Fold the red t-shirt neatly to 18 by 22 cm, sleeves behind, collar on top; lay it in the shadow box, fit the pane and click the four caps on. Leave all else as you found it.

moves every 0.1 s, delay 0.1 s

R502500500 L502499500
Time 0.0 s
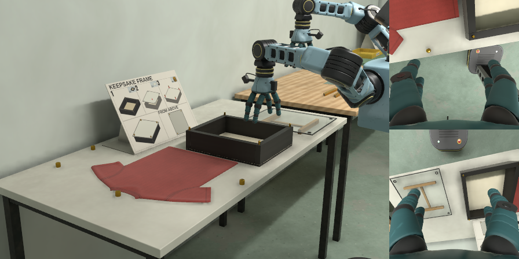C517 R606575724500600500429500429112t519434631i519566631m481566631r481434631e679535745 L559607640500600500571500571112t519566631i519434631m481434631r481566631e604556579

R502498500 L502498500
R502494500e499495499 L501493500e499494500
R502487500e499488499 L501487500e499488500
R502480500e499480500 L501480500e499480500
R502473500e499475499 L502473500e499475500
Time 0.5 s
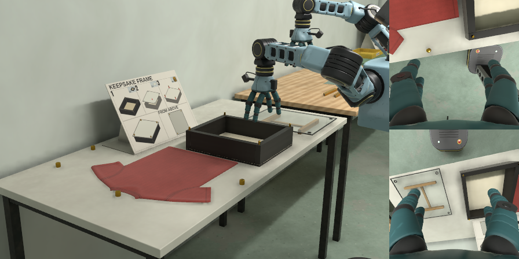C517 R606573724500600500429500429112t519434631i519566631m481566631r481434631e679532745 L559605640500600500571500571112t519566631i519434631m481434631r481566631e604553579

R502467500e498472498 L502467500e499472500
R501466500e498471498 L502465500e499471500
R501466500e498471498 L501465500e499470501
R501468500e498471499 L501468500e499471501
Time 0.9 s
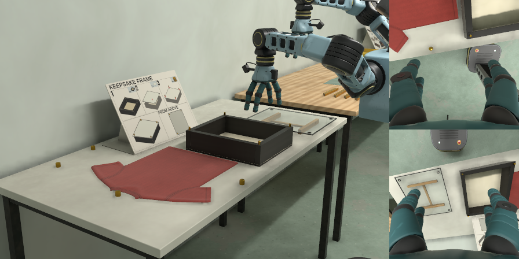C517 R606563724500600500429500429112t519434631i519566631m481566631r481434631e679523744 L559595640500600500571500571112t519566631i519434631m481434631r481566631e604544579

R502469500e499471499 L501469500e499471501
R502470500e499471499 L502470500e499471500
R502470500e499471499 L502470500e500471500
R502471500e499471500 L502471500e500471500
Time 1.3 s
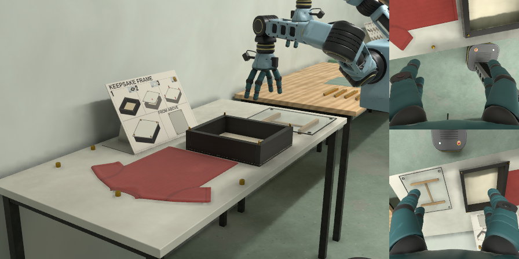C517 R606554724500600500429500429112t519434631i519566631m481566631r481434631e679514744 L559585640500600500571500571112t519566631i519434631m481434631r481566631e604535579

R502470500e499471500 L502470500e499471500
R502470500e499471500 L501470500e499470500
R502471500e499471500 L501470500e499470500
R502471500e499471500 L501470500e500470500
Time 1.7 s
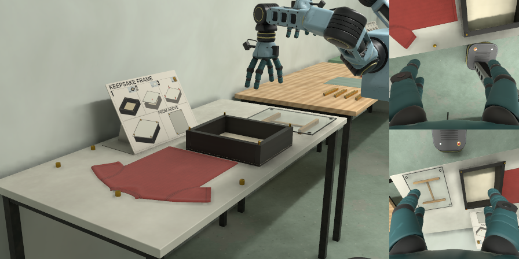C517 R606545724500600500429500429112t519434631i519566631m481566631r481434631e679507744 L559577640500600500571500571112t519566631i519434631m481434631r481566631e604528579

R502470500e499471499 L502469500e500471500
R502470500e499471499 L502470500e500471500
R502470500e499471499 L502470500e499471500
R502473500e499471500 L502473500e500471500
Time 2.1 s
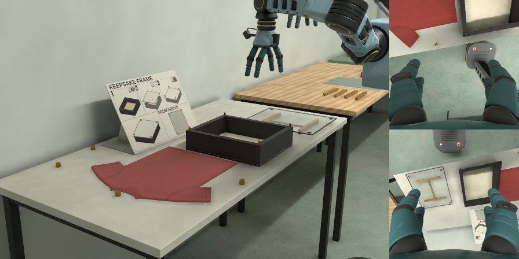C517 R606535724500600500429500429112t519434631i519566631m481566631r481434631e679495744 L559567640500600500571500571112t519566631i519434631m481434631r481566631e604516579

R502477500e500472502 L502477500e500472500
R502484500e500480501 L502484500e500480500
hold
hold
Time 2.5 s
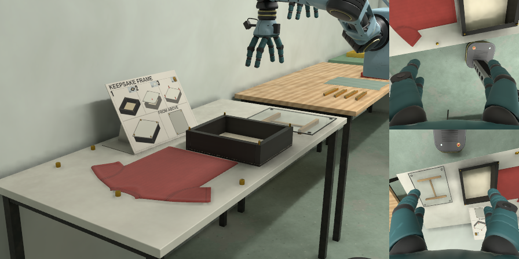C517 R606529724500600500429500429112t519434631i519566631m481566631r481434631e679489745 L559560640500600500571500571112t519566631i519434631m481434631r481566631e604510579

hold
hold
hold
B501502500
B503507501
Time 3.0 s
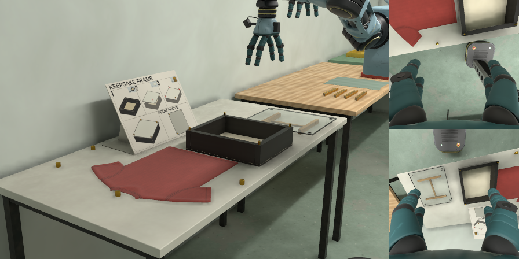C517 R606528724500600500429500429112t519434631i519566631m481566631r481434631e679488745 L559560640500600500571500571112t519566631i519434631m481434631r481566631e604509579

B506513503
B508519504
B510525505
R499500498 B513531506
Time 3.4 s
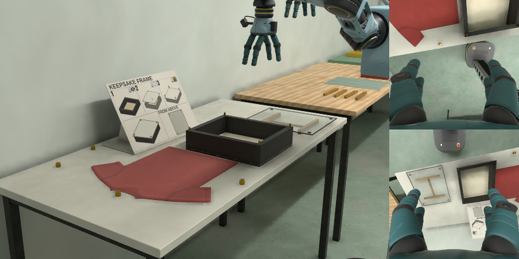C517 R600528722500600500430500429112t519434631i519566631m481566631r481434631e670488741 L553559637500600500570500571112t519566631i519434631m481434631r481566631e597509575

B516536507
B517541508
B519545508
B521549509
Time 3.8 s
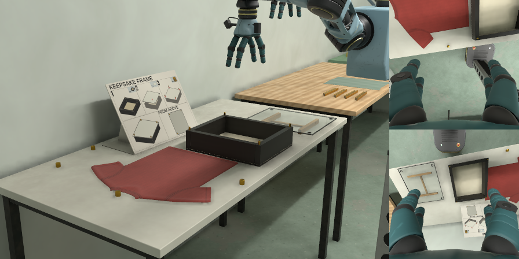C517 R585528714500600500431500428112t519434631i519566631m481566631r481434631e657488736 L540559629500600500569500572112t519566631i519434631m481434631r481566631e586509568

B522552510
B523555511
L501499499 B524558511
B525560511
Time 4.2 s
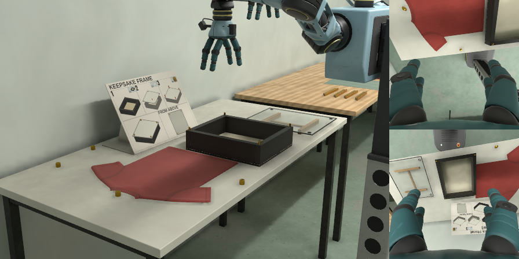C517 R558528700500600500433500425112t519434631i519566631m481566631r481434631e626488723 L516560614500600500566500575112t519566631i519434631m481434631r481566631e562509553

B526562512
B526562512
B526562512
B526561512
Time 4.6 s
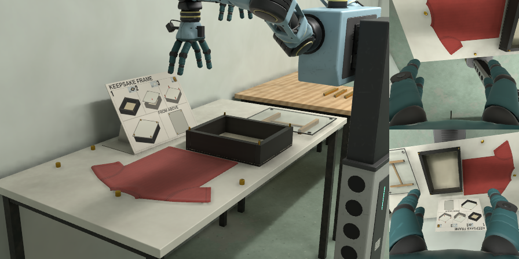C517 R534528687500600500436500423112t519434631i519566631m481566631r481434631e605488713 L495560599500600500564500577112t519566631i519434631m481434631r481566631e545509542

B525560511
B524558511
B523556511
B523553510
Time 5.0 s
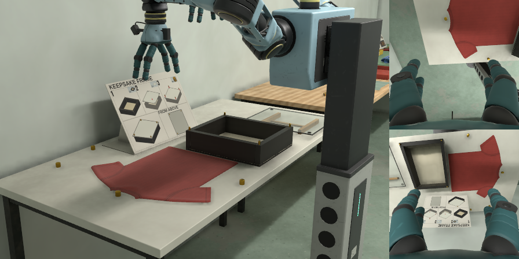C517 R508528671500600500438500421112t519434631i519566631m481566631r481434631e578488700 L471560582500600500562500579112t519566631i519434631m481434631r481566631e524509526

B521550509
B519546509
B517542508
B516537507
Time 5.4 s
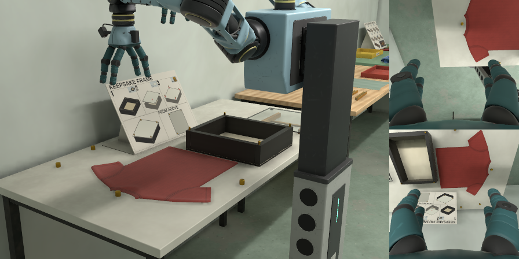C517 R484528655500600500441500419112t519434631i519566631m481566631r481434631e551487686 L450560565500600500559500581112t519566631i519434631m481434631r481566631e503508510

B514531506
B511525505
B508520504
B506515503
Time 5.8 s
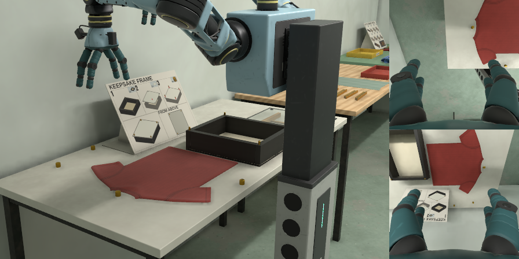C517 R471528647500600500442500418112t519434631i519566631m481566631r481434631e539487679 L439560556500600500558500582112t519566631i519434631m481434631r481566631e494508502

B504509502
hold
hold
hold
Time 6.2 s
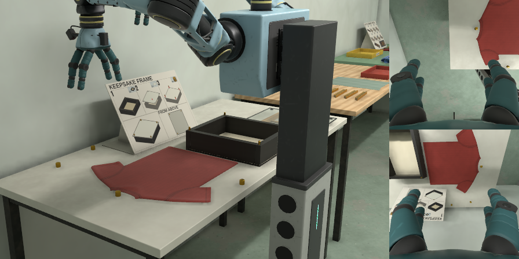C517 R468528644500600500443500418112t519434631i519566631m481566631r481434631e537487678 L437560553500600500557500582112t519566631i519434631m481434631r481566631e492508501

hold
hold
hold
hold
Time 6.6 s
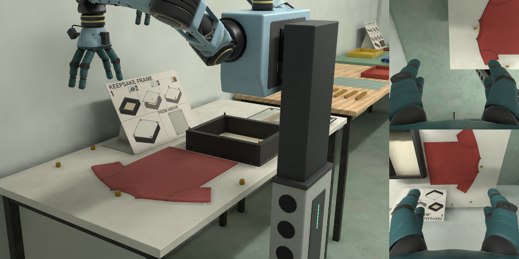C517 R469528645500600500443500418112t519434631i519566631m481566631r481434631e537488678 L437559554500600500557500582112t519566631i519434631m481434631r481566631e492509501

hold
hold
hold
hold
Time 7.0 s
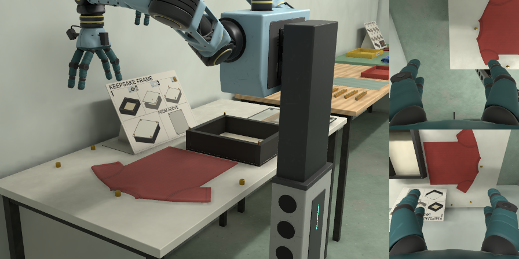C517 R469528645500600500443500418112t519434631i519566631m481566631r481434631e537488678 L437559554500600500557500582112t519566631i519434631m481434631r481566631e492509501

hold
hold
hold
hold
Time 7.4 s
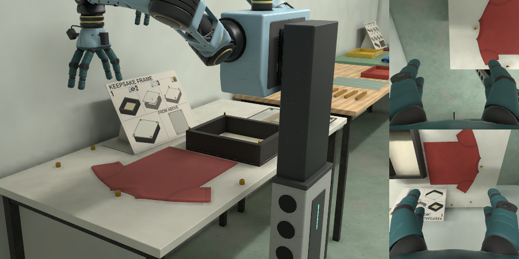C517 R469528645500600500443500418112t519434631i519566631m481566631r481434631e537488678 L437559554500600500557500582112t519566631i519434631m481434631r481566631e492509501

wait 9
L502500501
L504504505503499498500
L507513515508498495500
L512524529515495490500
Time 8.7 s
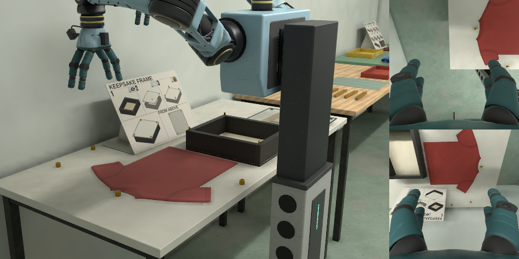C517 R469528645500600500443500418112t519434631i519566631m481566631r481434631e537488678 L437560554501600501557498582112t519566631i519434631m481434631r481566631e492509501

L520534546522492484500
L529541562529487477500
L539542578534482468500e474533500
L548539591537475459500e470541502
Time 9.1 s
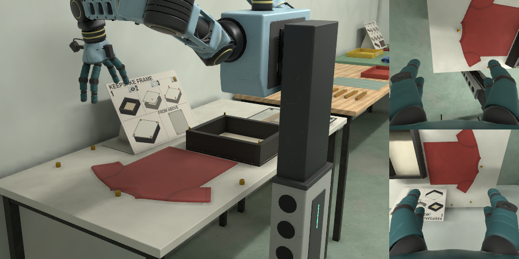C517 R469528645500600500443500418112t519434631i519566631m481566631r481434631e537488678 L443571570518595526546469583112t519566631i519434631m481434631r481566631e486516500

L555532600536469449500e466547506
L559525604531462439500e464550511
L559520603522457430500e462551518
L555519599511452422500
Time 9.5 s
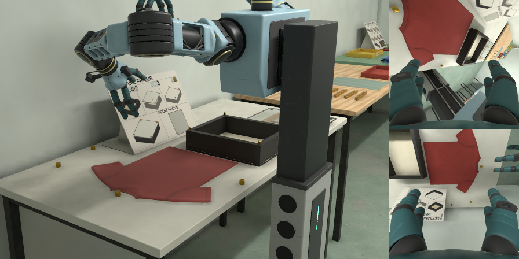C517 R469528645500600500443500418112t519434631i519566631m481566631r481434631e537488678 L460581602545559567490429570112t519566631i519434631m481434631r481566631e474531503

L545525591497449418500e463550530
L532534579484447421500e467543533
L518545562472448429500e469531535
L509555541463450440500e473520535
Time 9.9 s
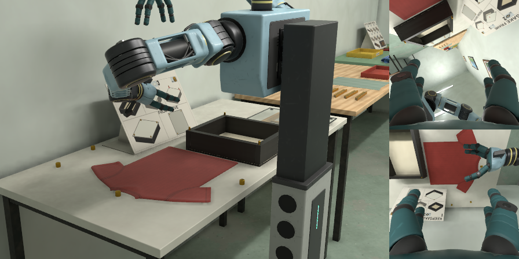C517 R469528645500600500443500418112t519434631i519566631m481566631r481434631e537487678 L473587631535522591412476540112t519566631i519434631m481434631r481566631e463546513

L503562519456452450500e475509534
L503566497452455460500e478502531
L505565477450458469500e479496530
L507560460449462477500e481493529
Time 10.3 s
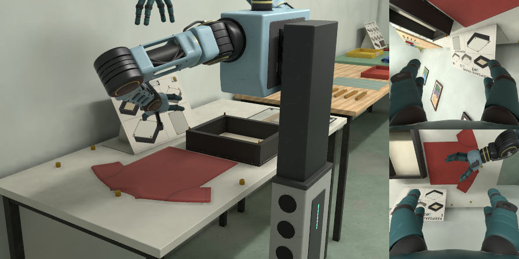C517 R469528645500600500443500418112t519434631i519566631m481566631r481434631e537488677 L473607638508551586408536487112t519566631i519434631m481434631r481566631e456548523

L508552447449467484500e482489528
L508542439451471490500e483487526
L508531435455476495500e486487524
L506521437460480499500e488488522
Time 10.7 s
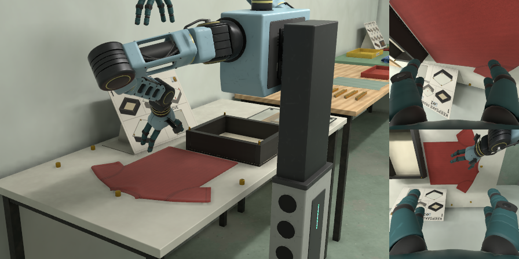C517 R469528645500600500443500418112t519434631i519566631m481566631r481434631e537487677 L474624621495587549429532438112t519566631i519434631m481434631r481566631e451545530

L504512444466484501500e490488519
L502506455473488502500e492490517
L501502469481492502500
L501500482
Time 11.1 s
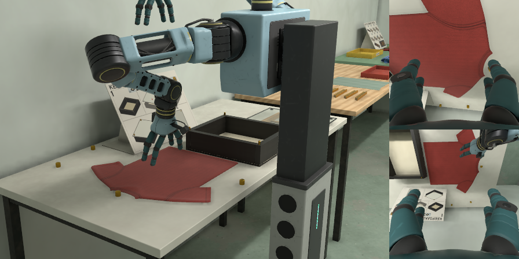C517 R469528645500600500443500418112t519434631i519566631m481566631r481434631e537487677 L475629603490598515441506419112t519566631i519434631m481434631r481566631e449542534

hold
hold
hold
L501500500499500500500
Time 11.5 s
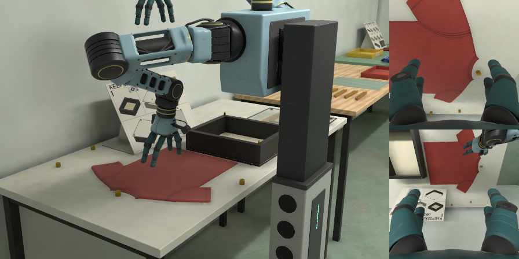C517 R469528645500600500443500418112t519434631i519566631m481566631r481434631e537488677 L475629600489599509443501418112t519566631i519434631m481434631r481566631e449542535

hold
Rt500502500i500498500m500498500r500502500 Lt500498500i500502500m500502500r500498500
R507514503t500512500i500488500m500488500r500512500 L504504500t500488500i500512500m500512500r500488500
R515533507501500501500 L508509498500500501500t500488500i500512500m500512500e501512501
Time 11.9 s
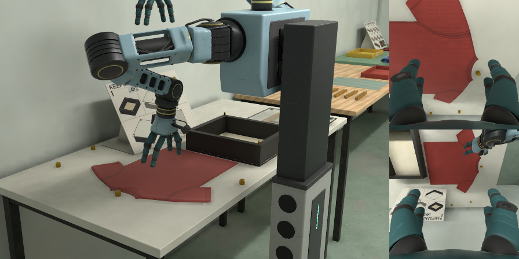C517 R469528645500600500443500418112t519436631i519564631m481564631r481436631e537488678 L475629600489599508443500418112t519564631i519435631m481435631r481565631e449542535

R522551510501500502500t500511500i500489500m500489500r500511500 L511515497t500489500i500511500m500511500r500489500e502519498
R526560512501500502500t500511499i500490499m500490499r500510499 L513517496501500501500t500489500i500511500m500511500r500489500e505523497
R527563512501500502500t500511500i500489500m500489500r500511500 L514519496501500501500t500489500i500511500m500511500r500489500e503520499
R527564512502500502500t500511500i500489500m500489500r500511500 L514519495t500489500i500511500m500511500r500489500e503518502
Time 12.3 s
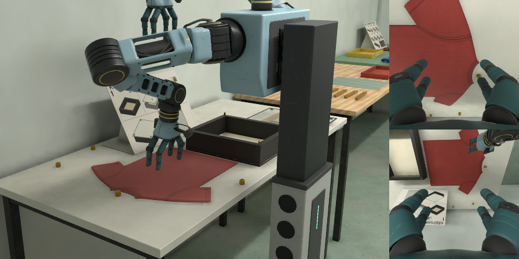C517 R474543648498600501443500418082t519452631i519550631m481550631r481450631e542489688 L478633599488599508443500418082t519548631i519450632m481450632r481550632e450548535

R526564511502499502500t500512500i500488500m500488500r500512500 L514519495501500501500t500489500i500511500m500511500r500489500
R526564512501499502500t500512500i500489500m500489500r500511500e509507519 L513519495t500489500i500511500m500511500r500489500
R527564512501499502500t500511500i500489500m500489500r500511500 L514519496501500502500t500489500i500511500m500511500r500489500
R527564512501500502500t500505500i500490500m500490500r500510500 L514519496t500495500i500510500m500510500r500490500e504519503
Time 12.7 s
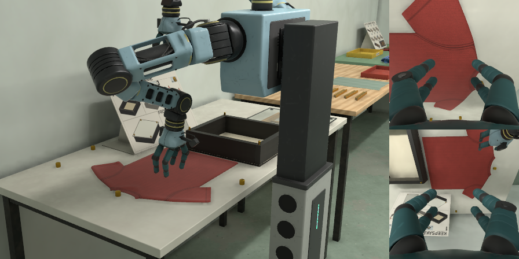C517 R482564652496600504443500418054t519466631i519537631m481537631r481463631e545491694 L482640598487599509443500418055t519534631i519463632m481463632r481537632e450553537

R527563512501500502500t500504500i500495500m500495500r500505500 L516517495t500496500i500505500m500505500r500495500e506521501
R527563512501500503500i500498499m500498499r500502499 L518513494501500501500t500498499i500502499m500502499r500498499e506518501
R527563510502500503500t500507499i500491498m500491498r500509498 L520510493501500501500t500492498i500509498m500509498r500491498
R528563509502500503500t500501500i500498500m500498500r500502500 L521507493501500502500t500498499i500503499m500503499r500497499
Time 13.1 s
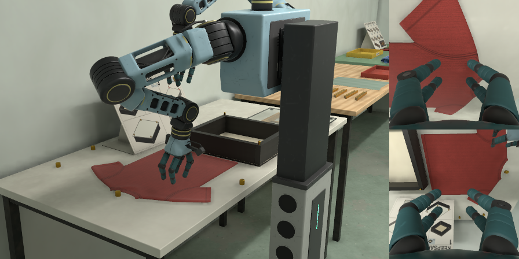C517 R489585656493600505443500418042t519472631i519530631m481530631r481470631e544494697 L486645596485598510443500418043t519529631i519470631m481470631r481530631e452559538

R530563507503500504500t500499500e484507492 L522506493501500502500t500501500i500501500m500501500r500499500
R531563504503500505500e478507484 L523506494502500502500t500503501
R533562502504500506500 L523506493
R534562500504499506500 L523506493502500502500e510520499
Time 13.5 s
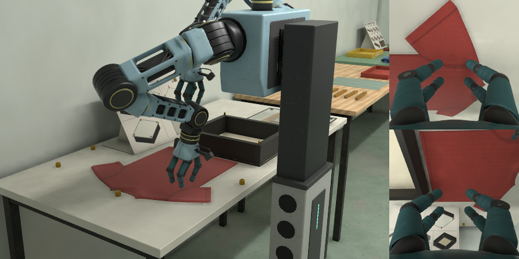C517 R498605658488599508443500418039t519472631i519528631m481528631r481472631e538497693 L493647594483598511443500418039t519528631i519473631m481473631r481527631e453563539

R535562499504499505500 L523506493e511521498
R535562499504499505500 L523506493501500502500
R534562499503500506500 L523506493501500502500
R532561499503500507500e480579522 L523506493501500502500
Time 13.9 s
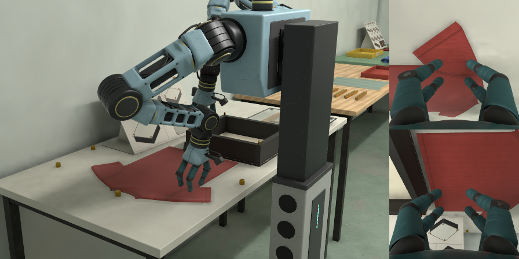C517 R508625658483598513443501418040t519472631i519528631m481528631r481472631e527508689 L500649592481597512443500418040t519528631i519472631m481472631r481528631e456570539

R525548498502500506500e492573528 L518504495
R516529499e501551524 L512502497
hold
R504504500 L503500499
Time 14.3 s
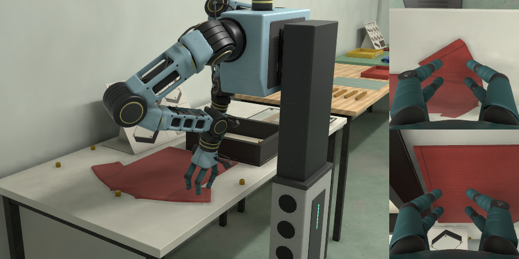C517 R515639658478596515443500418040t519472631i519528631m481528631r481472631e525526696 L505650591480597513443499418040t519528631i519472631m481472631r481528631e458573541

hold
hold
hold
hold
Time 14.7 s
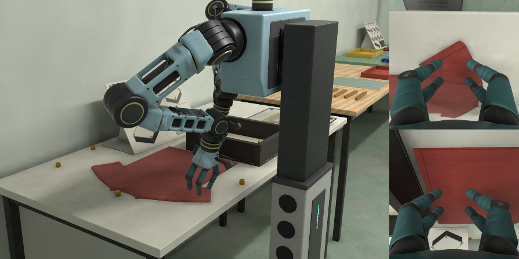C517 R516640658477596515443500418040t519472631i519528631m481528631r481472631e525527697 L505651590480597513443499418040t519528631i519472631m481472631r481528631e458573541

R501499500
R502499500 L502500500
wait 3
R508504500503500503500e502516506 L502499502501495503500
R514509500505500506500e507534514 L503500504503489506500
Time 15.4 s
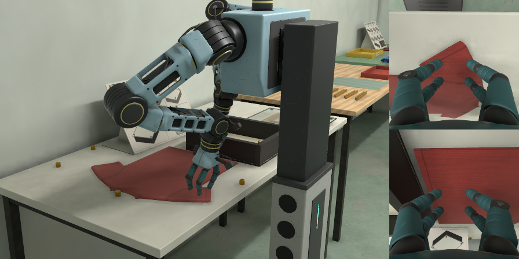C517 R516640658477596516443500418040t519472631i519528631m481528631r481472631e525528697 L505651590480597513444499417040t519528631i519472631m481472631r481528631e458574541

R520512499506500508500e512548518 L504500506503484508500
R523514499506500510500e518557519 L505500508504482509500
R524514499507500510500e522559518 L505500508504481509500
R524514499507500510500e527560515 L505500507504481509500
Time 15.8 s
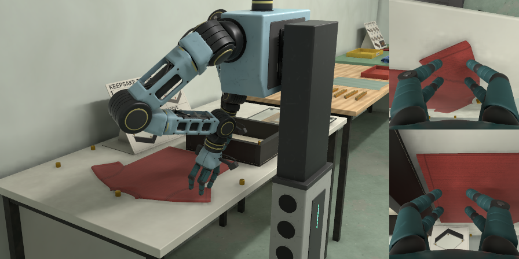C517 R521644658470593521443500418040t519472631i519528631m481528631r481472631e530544703 L506651592470595512458498409040t519528631i519472631m481472631r481528631e462581545

R523515499507500510500e531558513 L504500507504481510500
R521516499506500509500e533554509 L504501507504481509500
R519520500e532545507 L504505507503483509500
R515522502e528534505 L504510507503485507500
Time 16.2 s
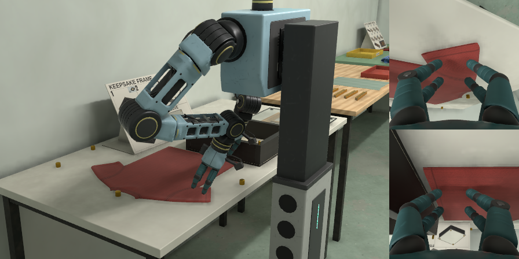C517 R528648658461588527443500418040t519472631i519528631m481528631r481472631e539561706 L507651594459591509478499403040t519528631i519472631m481472631r481528631e468588549

R511517502501500502500e519521503 L503509505502490505500
Re511511502
hold
hold
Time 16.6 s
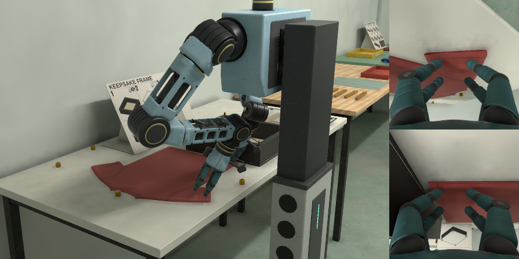C517 R531653659459586529443500418040t519472631i519528631m481528631r481472631e544567707 L507653596453588505488500401040t519528631i519472631m481472631r481528631e471591551

hold
hold
L501500500
R500500499
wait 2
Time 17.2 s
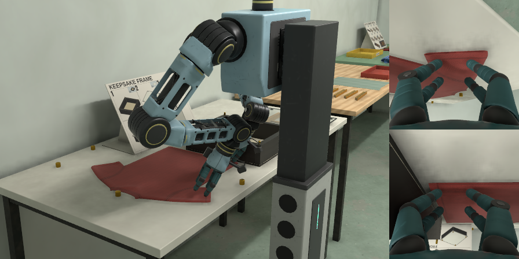C517 R531653659459586529443500418040t519472631i519528631m481528631r481472631e544567707 L507653596453588505488500401040t519528631i519472631m481472631r481528631e471591551

R500500499
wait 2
L500500500
R500501500 L500501500
L499502500
R499502500 L499503499
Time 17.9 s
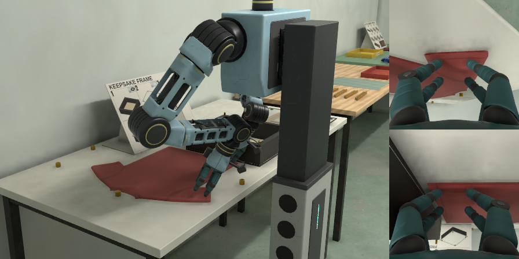C517 R530654658459586529443500418040t519472631i519528631m481528631r481472631e544567707 L507654596453588506488500401040t519528631i519472631m481472631r481528631e471591551

R499502500 L499503499
R499502500 L499503499
R500502501 L499503500
R500502501 L499503500
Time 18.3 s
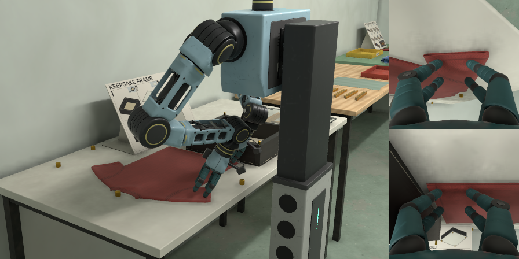C517 R530654658459586529443500418040t519472631i519528631m481528631r481472631e544567707 L507655596453588506488500401040t519528631i519472631m481472631r481528631e471591551

L499503500
R500501500
L499502500
Li500499500
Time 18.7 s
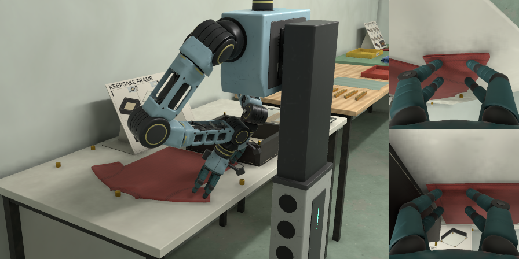C517 R530655659459586529443500418040t519472631i519528631m481528631r481472631e544567707 L506655596453588505488500401040t519528631i519472631m481472631r481528631e471590551

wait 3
R501500500 Li500499501
R502501499
R502502499 L500502499i500498501
R501502499
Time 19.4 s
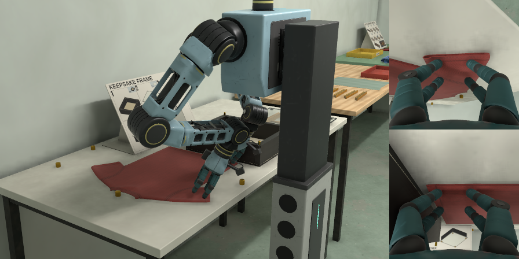C517 R530655659458586529443500418040t518472631i519528631m481528631r481472631e544567707 L506655596454588505488500401040t519528631i519472631m481472631r481528631e471590551

R501502499
hold
R501503500i500501500
hold
R501502500
Rt500499500
Ri500501500 Li500497500
hold
Ri500502501 Li500497501
Rt501499501
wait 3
R501502499t500505500i500496500m500495500r500505500 Lt500495500i500504500m500505500r500495500
R500502498i500495500 Li500505500
